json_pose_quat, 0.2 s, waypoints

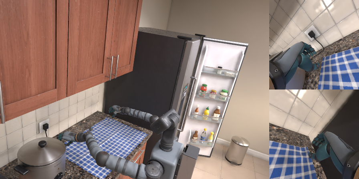R 693 -443 996, 47 -15 -87, 78 -39 49, 38, tips 15 20 125, 21 73 125, 4 73 125, -13 73 121, -28 76 109. L 728 123 992, 49 10 -86, -85 -18 -50, 37, tips 15 -21 124, 21 -73 125, 4 -73 125, -13 -74 122, -28 -75 109. Camera -118 1004 1886, 37 -86 -35, -89 -43 14
{"right": {"position": [0.693, -0.443, 0.996], "rotation": [0.197, 0.817, 0.516, 0.164], "gripper": 0.038, "thumb": [0.015, 0.020, 0.125], "index": [0.021, 0.073, 0.125], "middle": [0.004, 0.073, 0.125], "ring": [-0.013, 0.073, 0.121], "little": [-0.028, 0.076, 0.109]}, "left": {"position": [0.728, 0.123, 0.992], "rotation": [0.201, -0.749, 0.610, -0.166], "gripper": 0.037, "thumb": [0.015, -0.021, 0.124], "index": [0.021, -0.073, 0.125], "middle": [0.004, -0.073, 0.125], "ring": [-0.013, -0.074, 0.122], "little": [-0.028, -0.075, 0.109]}}

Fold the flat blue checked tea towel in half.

{"right": {"position": [0.673, -0.445, 1.002], "rotation": [0.173, 0.811, 0.539, 0.145], "middle": [0.004, 0.072, 0.125]}, "left": {"position": [0.709, 0.124, 1.003], "rotation": [0.183, -0.745, 0.624, -0.150], "thumb": [0.015, -0.021, 0.125], "middle": [0.004, -0.074, 0.125], "ring": [-0.013, -0.074, 0.121], "little": [-0.028, -0.076, 0.109]}}
